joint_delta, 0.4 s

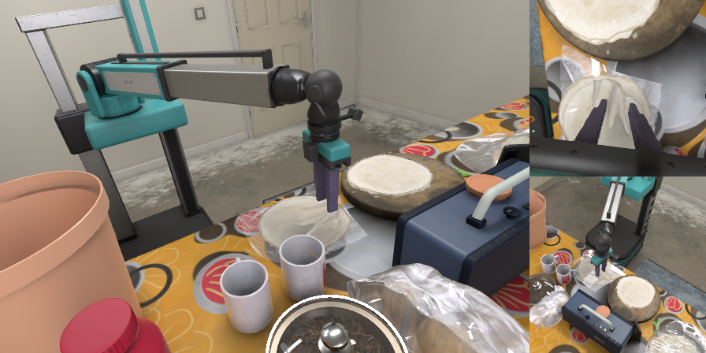R joints -24 90 336 0 -90 -58, 830 353 808, 0 0 -100, 99 -14 0, 42. Torso joints 552. Camera 1330 -21 1246, -79 35 -50, 47 87 -12

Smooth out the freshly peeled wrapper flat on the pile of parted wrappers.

R500496500500504499500
